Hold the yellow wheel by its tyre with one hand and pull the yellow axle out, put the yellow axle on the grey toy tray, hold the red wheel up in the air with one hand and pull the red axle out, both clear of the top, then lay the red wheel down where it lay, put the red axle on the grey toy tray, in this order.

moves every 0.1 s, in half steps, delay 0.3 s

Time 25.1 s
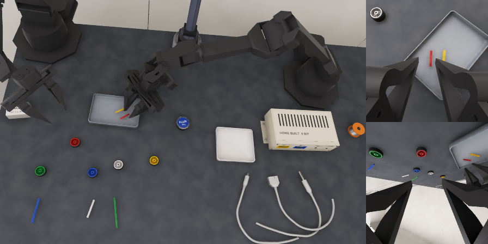C564 R444686331562564454563496578050 L493706342464588469436501577032

L534408494
L524426495
L514438495
hold
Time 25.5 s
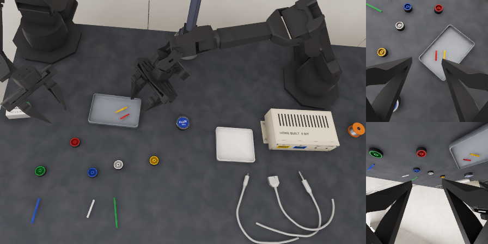C564 R444686331562564454563496578050 L500691342463588469436500577049

hold
hold
hold
hold
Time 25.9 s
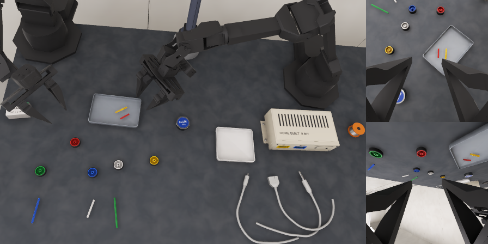C564 R444686331562564454563496578050 L503687342463588469436500577049

hold
hold
hold
hold
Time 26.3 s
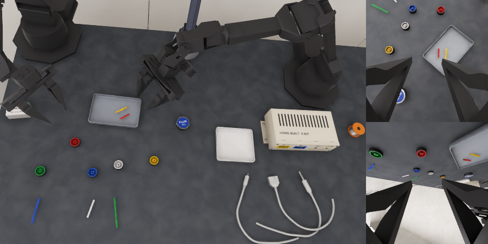C564 R444686331562564454563496578050 L503687342463588469436500577049

hold
hold
hold
hold
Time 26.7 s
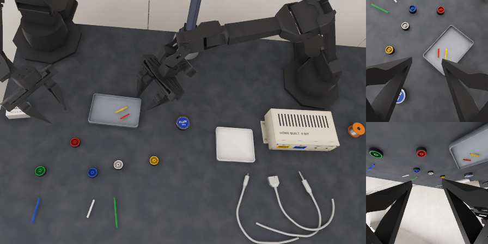C564 R444686331562564454563496578050 L503687342463588469436500577049

done
